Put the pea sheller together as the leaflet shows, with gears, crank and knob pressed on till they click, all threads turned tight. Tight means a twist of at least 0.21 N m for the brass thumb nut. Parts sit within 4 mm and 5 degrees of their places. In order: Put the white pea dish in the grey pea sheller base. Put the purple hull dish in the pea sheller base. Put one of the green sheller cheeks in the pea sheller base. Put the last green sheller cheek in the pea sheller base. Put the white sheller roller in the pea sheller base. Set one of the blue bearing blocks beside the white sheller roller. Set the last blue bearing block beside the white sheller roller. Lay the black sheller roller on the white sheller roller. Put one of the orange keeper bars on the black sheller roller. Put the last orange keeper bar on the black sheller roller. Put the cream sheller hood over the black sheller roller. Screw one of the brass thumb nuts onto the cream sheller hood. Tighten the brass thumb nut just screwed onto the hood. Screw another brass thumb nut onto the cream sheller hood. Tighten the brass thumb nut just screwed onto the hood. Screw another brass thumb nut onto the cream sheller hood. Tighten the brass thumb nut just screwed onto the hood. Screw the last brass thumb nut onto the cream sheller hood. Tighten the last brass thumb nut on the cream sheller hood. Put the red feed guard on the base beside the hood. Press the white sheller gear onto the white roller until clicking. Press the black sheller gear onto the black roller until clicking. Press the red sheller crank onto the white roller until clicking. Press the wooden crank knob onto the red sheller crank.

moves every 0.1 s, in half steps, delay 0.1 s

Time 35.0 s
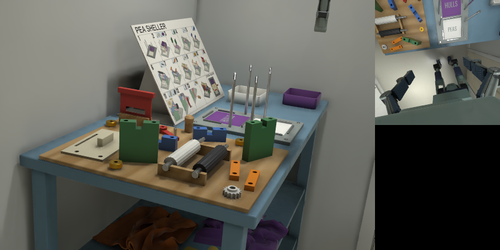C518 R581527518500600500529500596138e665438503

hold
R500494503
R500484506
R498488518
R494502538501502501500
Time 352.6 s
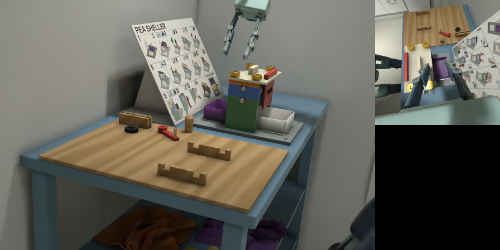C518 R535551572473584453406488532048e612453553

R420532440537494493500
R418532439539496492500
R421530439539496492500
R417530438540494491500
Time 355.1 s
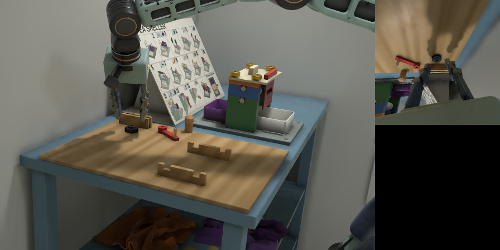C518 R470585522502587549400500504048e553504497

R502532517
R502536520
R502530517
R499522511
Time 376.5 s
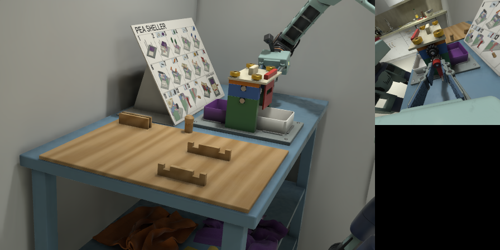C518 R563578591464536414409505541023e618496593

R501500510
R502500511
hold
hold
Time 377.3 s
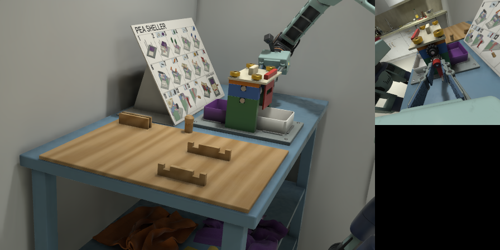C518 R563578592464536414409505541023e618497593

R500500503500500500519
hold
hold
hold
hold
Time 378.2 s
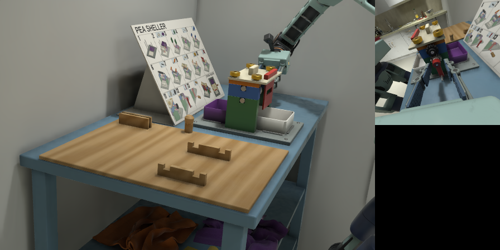C518 R564578594464536414409505540042e619497593

R514462533500502500500
R513438529
R506414516
R497400500503500497500
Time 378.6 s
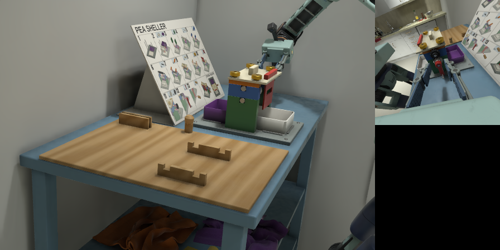C518 R566565600463536414409505541042e621493592

R487402485509500495500
R475418472518498490500
R457446452531498483500
R444472435541500480500
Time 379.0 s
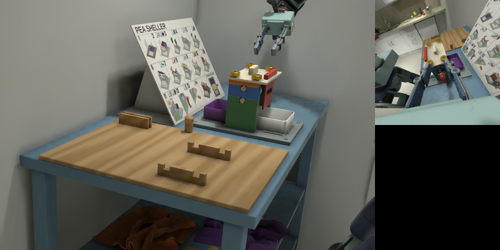C518 R561548593467551421409507542042e619472580

R437492424547500474500
R432502421552500472500
R429504421552500472500
R432502421551500473500
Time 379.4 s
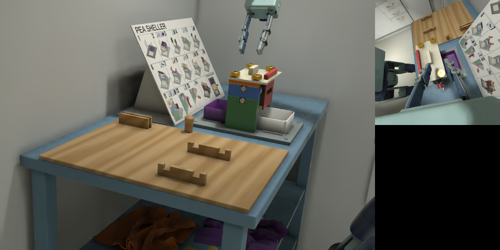C518 R548547578478579442411508544042e614456561

R430502423551500473500
R431504420552500472500
R429504418554500473500
R429502418554500473500
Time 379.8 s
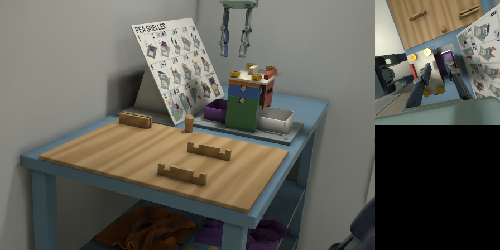C518 R534548561498597477413509548042e607448539

R429502421552502474500
R429504418555502475500
R429504416555500475500
R431506417554500476500
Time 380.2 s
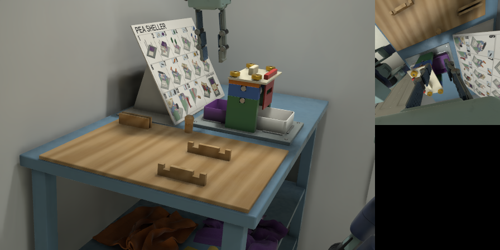C518 R516549540519596522414505551042e586455520

R433516423552502474500
R439536426549502477500
R451564439539500481500
R468582459528500486500
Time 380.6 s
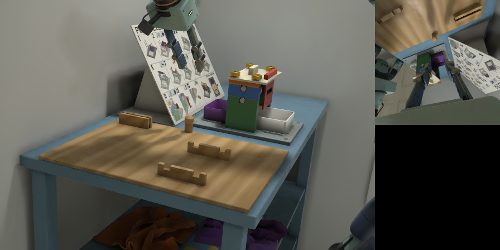C518 R503556525534577553415501553042e563480501

R483592478516500494500
R491588490507498496500
R497568500
R499550501499500501500
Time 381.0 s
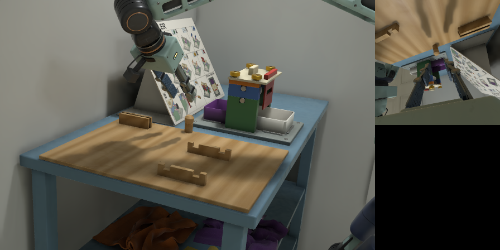C518 R500574522537571560415500553042e556497496

R501528501
R501512499
hold
hold
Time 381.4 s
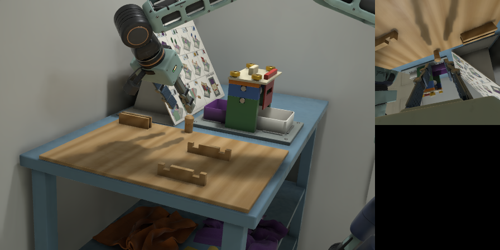C518 R500578522537572559415500553042e555498496

hold
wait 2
R504510507
R509520516501500499500
R514528525
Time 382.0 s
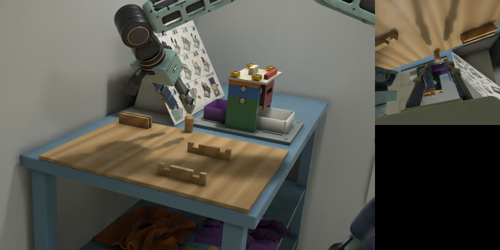C518 R501579522537572559415500553042e555497496

R517532528
R517534531
R517532528
R513526521
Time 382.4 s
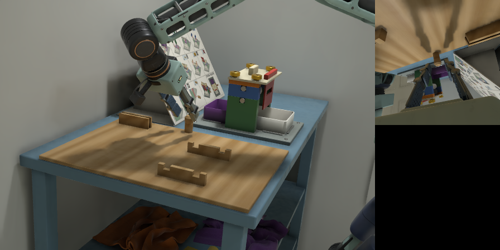C518 R505586529537571559415500553042e555496499

R508516515
R505510509
hold
hold
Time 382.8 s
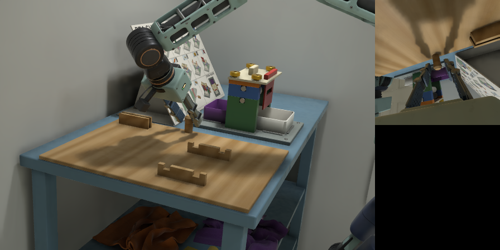C518 R506590531537571559415500553042e555496500

R499498499500500500460
R499500499500500500460
R500500500500500500460
R500500500500500500465
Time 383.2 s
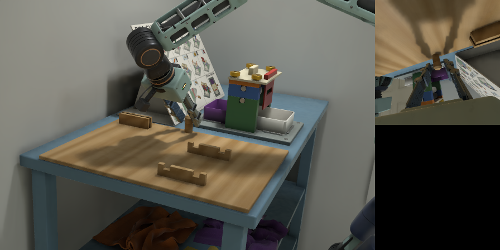C518 R506590531537571559415500553035e555496500

hold
hold
hold
hold
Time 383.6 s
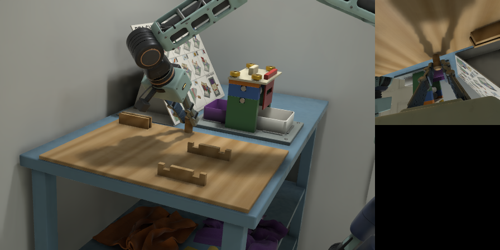C518 R506590531537571559415500553023e555496500

hold
hold
R500488500
R500470500
R500442500
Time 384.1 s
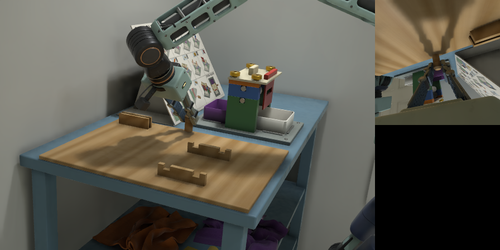C518 R506588531537571559415500553023e556496500

R501422501
R507406507496500501500
R515396516491500502500
R528404534483500508500
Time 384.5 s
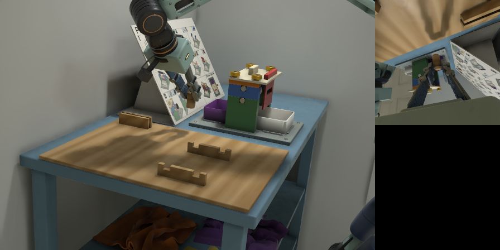C518 R508567533536574557415500553023e562481503

R541420549472500511500
R555442567465500515500
R563464576459498518500
R567478580458498519500
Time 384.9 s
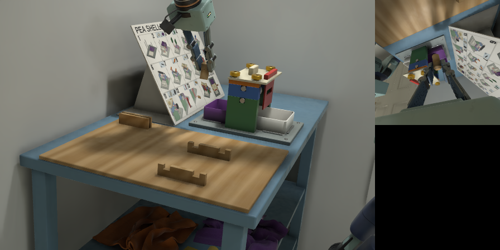C518 R517554544527587541414503551023e576463513

R567484580458498519500
R567486580456496520500
R568486581456496520500
R571484584458496522500
